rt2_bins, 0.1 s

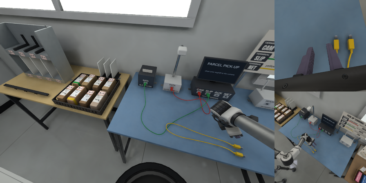R 651 -386 74, 10 -66 -74, -99 -14 -1, 28. Base. Camera 249 24 626, 69 21 -69, 29 -96 0

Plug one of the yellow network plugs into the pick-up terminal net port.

0 121 126 122 126 128 118 191 128 128 128
